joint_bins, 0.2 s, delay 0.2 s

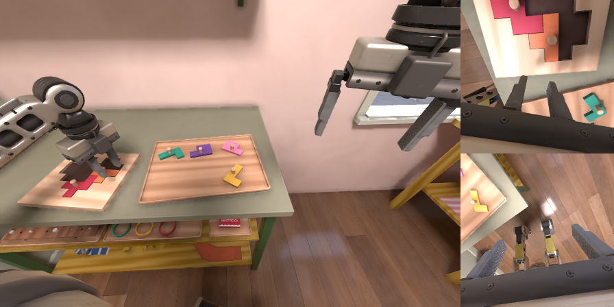R joints 119 32 -92 101 -63 98 -109, 391 -99 1093, 0 0 -100, 0 -100 0, 110. L joints -9 70 20 114 75 -107 102, 324 447 898, 0 1 -100, 100 -7 0, 34. Torso joints 373. Base. Camera 119 26 1252, 70 23 -68, 31 -95 0

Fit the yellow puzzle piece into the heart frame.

128 128 128 128 128 128 128 255 177 112 83 130 120 116 141 79 128 128 128 128
